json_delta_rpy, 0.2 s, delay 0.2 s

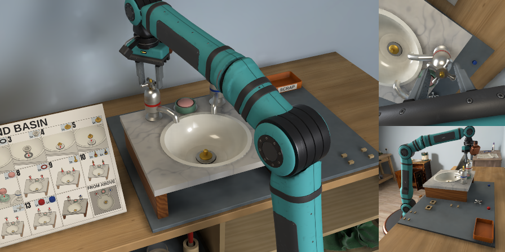R 668 241 252, 1 0 -100, 62 78 1, 46. Camera -496 402 924, 79 -18 -58, -25 -97 -3

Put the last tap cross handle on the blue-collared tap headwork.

{"arm": {"position": {"x": 14.6, "y": -18.7, "z": 18.6}, "rotation": {"roll": 0.7, "pitch": 0.8, "yaw": -0.5}, "grip": 0.71}}
